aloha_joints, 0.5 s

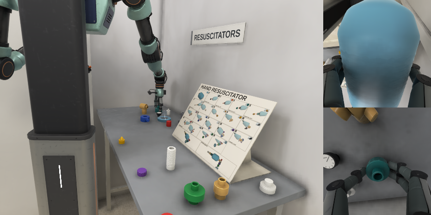R joints 36 15 31 13 -69 -26, 553 -394 26, 0 0 -100, 98 22 0, 44, tips 0 -30 145, 12 31 146, -12 30 146. L joints -7 13 122 51 -107 -154, 357 145 233, -2 -57 -82, 100 6 -7, 117, tips 0 67 146, 12 -67 147, -12 -67 147. Torso joints 937. Base. Camera -816 -286 396, 96 -9 -25, -8 -100 4
[-0.121, 0.232, 2.132, 0.889, -1.862, -2.694, 0.93, 0.000, 0.067, 0.146, 0.012, -0.067, 0.147, -0.012, -0.067, 0.147, 0.634, 0.259, 0.539, 0.219, -1.198, -0.459, 0.35, 0.000, -0.030, 0.145, 0.012, 0.031, 0.146, -0.012, 0.030, 0.146, 0.937, 0.000, 0.000, 0.000]

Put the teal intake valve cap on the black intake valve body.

[-0.122, 0.234, 2.133, 0.893, -1.862, -2.693, 0.81, 0.000, 0.018, 0.146, 0.012, -0.025, 0.149, -0.012, -0.026, 0.149, 0.633, 0.259, 0.540, 0.220, -1.198, -0.459, 0.20, 0.000, 0.000, 0.133, 0.012, 0.005, 0.138, -0.012, 0.004, 0.138, 0.937, 0.000, 0.000, 0.000]
